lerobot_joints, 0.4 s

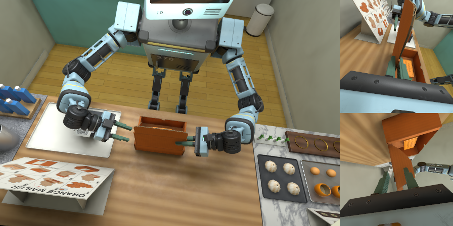R joints 93 42 -51 82 -60 74 -58, 583 -152 173, -1 88 -48, -100 0 3, 40. L joints 90 31 -46 82 -66 70 -55, 588 66 183, -2 -92 -39, -100 1 1, 7. Torso joints 381. Base. Camera 874 2 898, -50 1 -86, -12 99 8
{"right_j1.pos": 93.0, "right_j2.pos": 42.1, "right_j3.pos": -50.8, "right_j4.pos": 82.0, "right_j5.pos": -59.8, "right_j6.pos": 74.2, "right_j7.pos": -58.4, "right_grip.pos": 36, "left_j1.pos": 90.0, "left_j2.pos": 31.2, "left_j3.pos": -46.2, "left_j4.pos": 81.8, "left_j5.pos": -66.0, "left_j6.pos": 69.9, "left_j7.pos": -54.7, "left_grip.pos": 7, "t1.pos": 380.5, "forward.pos": 0.0, "left.pos": 0.0, "turn_left.pos": 0.0}

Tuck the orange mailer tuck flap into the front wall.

{"right_j1.pos": 107.1, "right_j2.pos": 44.4, "right_j3.pos": -56.6, "right_j4.pos": 89.5, "right_j5.pos": -68.5, "right_j6.pos": 85.6, "right_j7.pos": -42.8, "right_grip.pos": 0, "left_j1.pos": 83.3, "left_j2.pos": 36.5, "left_j3.pos": -44.0, "left_j4.pos": 96.2, "left_j5.pos": -72.1, "left_j6.pos": 60.7, "left_j7.pos": -62.0, "left_grip.pos": 0, "t1.pos": 380.6, "forward.pos": -0.1, "left.pos": 0.1, "turn_left.pos": 0.0}
